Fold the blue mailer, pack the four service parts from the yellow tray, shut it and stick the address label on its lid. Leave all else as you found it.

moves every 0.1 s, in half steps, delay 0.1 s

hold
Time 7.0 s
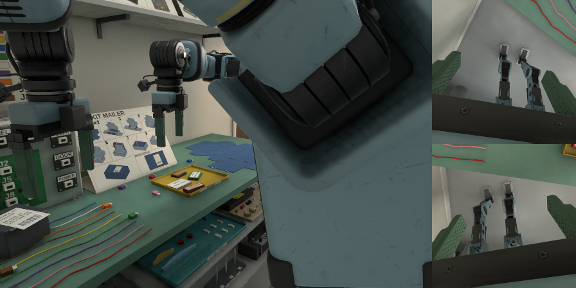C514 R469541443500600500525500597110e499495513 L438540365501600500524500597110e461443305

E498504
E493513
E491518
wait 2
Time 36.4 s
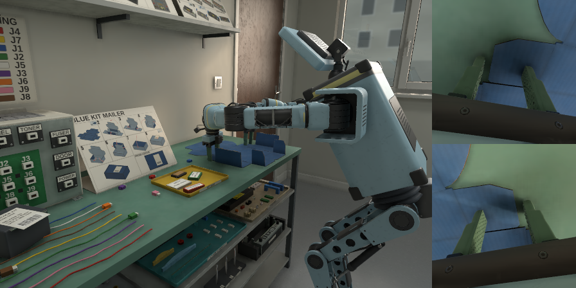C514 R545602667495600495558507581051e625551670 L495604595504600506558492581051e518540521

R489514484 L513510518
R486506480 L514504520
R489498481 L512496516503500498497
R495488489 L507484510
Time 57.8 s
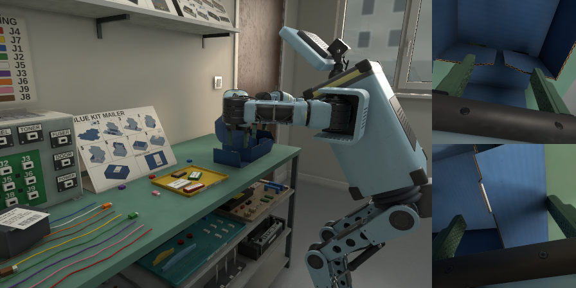C514 R556586641488598482554521582110e633547676 L525586590501600499582498442075e517531515

R476468466461500525500
R482472474456500528500
R487478482461500528500
R493486493469500522500
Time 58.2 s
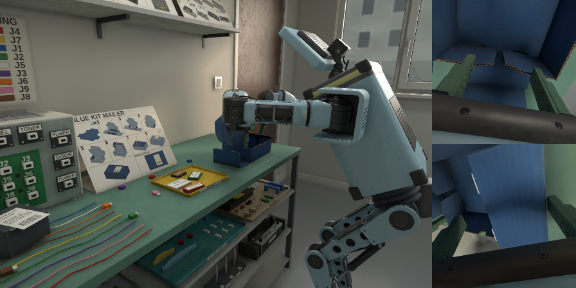C514 R552579634471585455546553571110e639551678 L525586590501600499582498442075e517532515

R498498501482500513500
R503508508493500505484
R505514511502500499500
R505516511508500494475
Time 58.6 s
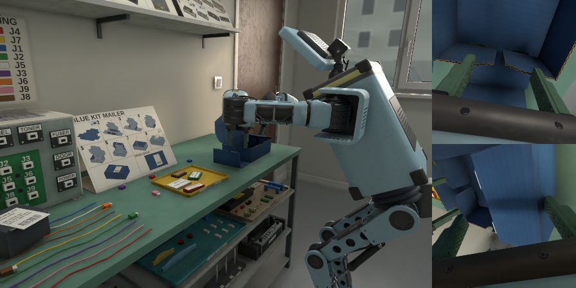C514 R552579635465577447542564564096e645556679 L525586590501600499582498442075e517532515

R503520508520500486500
R500524503531500478484
R500530500543500470500
R499532498552500466493e424456475
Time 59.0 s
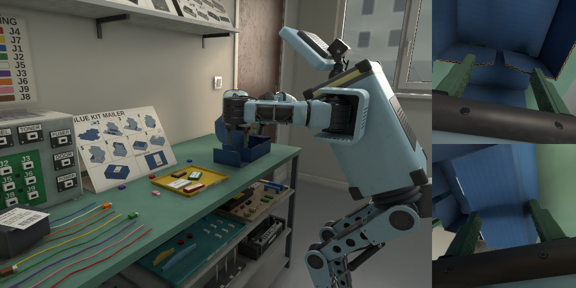C514 R553583636475589462549545574064e641553678 L525586590501600499582498442075e517531515

R498536501554500465500e421456468
R501538504551500469494
R498534511540502491500
R495530513529502516492
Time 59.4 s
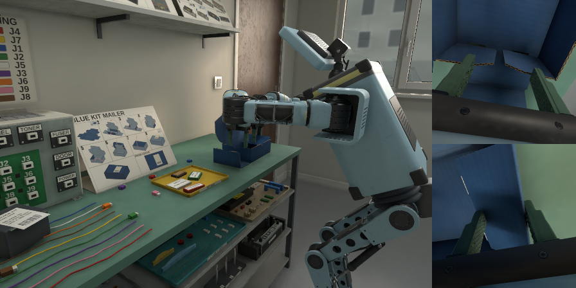C514 R553591637496600499555503584052e625545672 L525586590502600499582498442075e517531515

R494530519525500532500
R494530519525500536489
R497528520524500537500
R500524517520500532486
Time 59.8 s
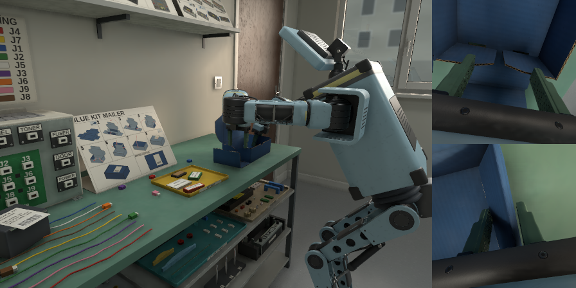C514 R552597640473595518555500583034e629548674 L525586590501600499582498442075e517531515

R504520517513500518500
R507514517505500504486
R505510514
R501506509502500499495
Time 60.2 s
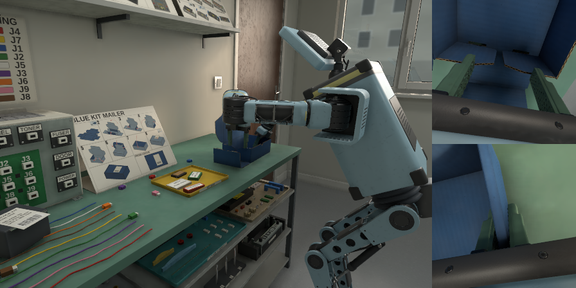C514 R553599642461589524555501584012e635551676 L525586590501600499582498442075e517531515

hold
R500508507
R500514507
R500520507
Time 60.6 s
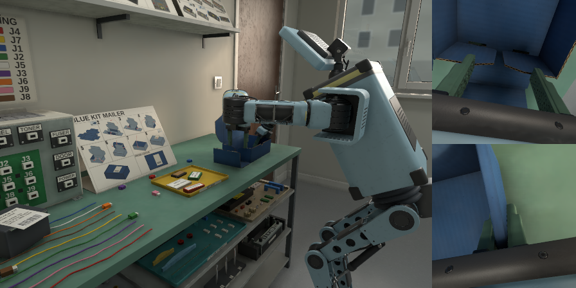C514 R553600642461589525554500584009e635551676 L525586590501600499582498442075e517531515

R500524507e500502500
R502524506499500498504
hold
hold
